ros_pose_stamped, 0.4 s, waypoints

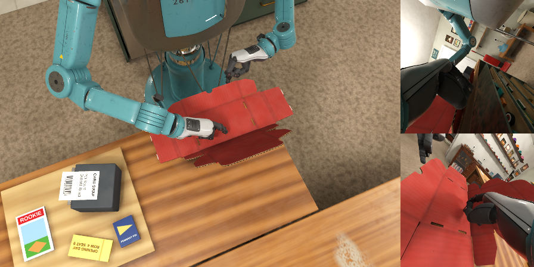R 466 -100 16, 7 15 -99, 36 92 17, 0, tips 33 78 95, 29 110 121, 5 41 64. L 313 48 16, 35 -60 -72, 11 79 -60, 0, tips 21 -45 81, 17 -48 125, 6 -44 75. Base. Camera 784 -237 930, -34 13 -93, 37 93 -1
right_pose: {position: {x: 0.4660, y: -0.1000, z: 0.0162}, orientation: {x: 0.183, y: 0.979, z: 0.082, w: 0.020}}
right_gripper: {position: 0.0000}
right_thumb: {thumb_x: 0.0325, thumb_y: 0.0777, thumb_z: 0.0947}
right_index: {index_x: 0.0285, index_y: 0.1098, index_z: 0.1212}
right_middle: {middle_x: 0.0051, middle_y: 0.0407, middle_z: 0.0635}
left_pose: {position: {x: 0.3126, y: 0.0484, z: 0.0161}, orientation: {x: -0.006, y: 0.927, z: -0.325, w: 0.187}}
left_gripper: {position: 0.0000}
left_thumb: {thumb_x: 0.0213, thumb_y: -0.0445, thumb_z: 0.0806}
left_index: {index_x: 0.0172, index_y: -0.0478, index_z: 0.1245}
left_middle: {middle_x: 0.0058, middle_y: -0.0438, middle_z: 0.0747}
base: {forward: 0.0000, left: 0.0000, turn_left: 0.000}

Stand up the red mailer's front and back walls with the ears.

right_pose: {position: {x: 0.4940, y: -0.1038, z: 0.0080}, orientation: {x: 0.046, y: 0.995, z: 0.086, w: 0.003}}
right_thumb: {thumb_x: 0.0325, thumb_y: 0.0775, thumb_z: 0.0948}
right_index: {index_x: 0.0285, index_y: 0.1094, index_z: 0.1212}
right_middle: {middle_x: 0.0051, middle_y: 0.0402, middle_z: 0.0641}
left_pose: {position: {x: 0.3124, y: 0.0487, z: 0.0159}, orientation: {x: -0.006, y: 0.927, z: -0.325, w: 0.186}}
left_gripper: {position: 0.0003}
left_thumb: {thumb_x: 0.0215, thumb_y: -0.0446, thumb_z: 0.0808}
left_index: {index_x: 0.0169, index_y: -0.0477, index_z: 0.1247}
left_middle: {middle_x: 0.0059, middle_y: -0.0438, middle_z: 0.0746}
base: {forward: -0.0001, left: 0.0000, turn_left: 0.000}
